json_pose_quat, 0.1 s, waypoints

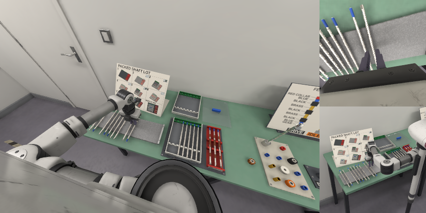R 560 288 864, 0 0 -100, -1 -100 0, 17. Base. Head 16 49. Camera 245 22 1446, 64 18 -75, 28 -96 0
{"arm": {"position": [0.560, 0.288, 0.864], "rotation": [0.001, -1.000, 0.006, 0.001], "gripper": 0.017}, "base": [0.000, 0.000, 0.000], "head": [0.281, 0.849]}

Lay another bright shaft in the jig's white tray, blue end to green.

{"arm": {"position": [0.559, 0.288, 0.833]}, "head": [0.270, 0.847]}
